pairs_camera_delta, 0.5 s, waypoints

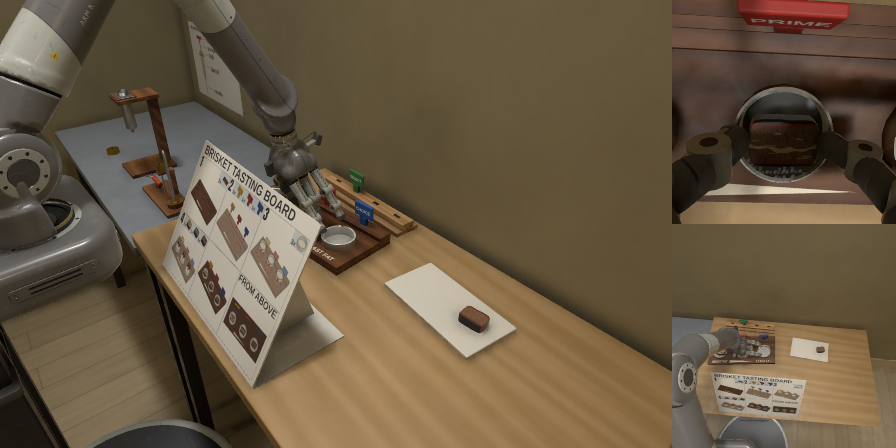R -84 -46 1147, 16 77 62, 68 37 -64, 47, tips 0 -37 176, 30 106 171, 0 34 179, -30 108 170. Base. Camera 651, -1 -84 -54

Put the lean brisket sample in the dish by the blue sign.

position x=+0 y=-7 z=-4 grip=+16 thumb thumb_x=+0 thumb_y=-7 thumb_z=+0 index index_x=+0 index_y=+13 index_z=-9 middle middle_x=+0 middle_y=+8 middle_z=+0 ring ring_x=+0 ring_y=+13 ring_z=-10 | base forward=+0 left=+0 turn_left=+0.0
